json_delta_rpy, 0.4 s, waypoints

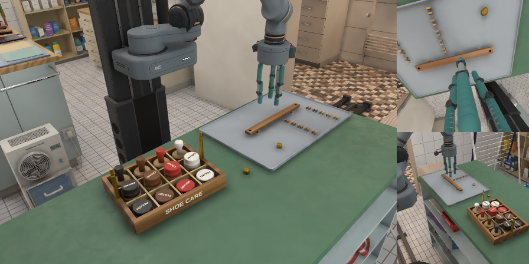R 487 209 106, -1 -1 -100, 50 -87 0, 49. Base. Camera 1102 -609 602, -66 53 -53, 65 76 -5

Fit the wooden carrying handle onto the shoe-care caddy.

{"arm": {"position": {"x": 3.3, "y": 23.9, "z": -48.2}, "rotation": {"roll": 0.3, "pitch": -0.6, "yaw": 0.1}}, "base": {"forward": 0.0, "left": 0.2, "turn_left": 0.0}}
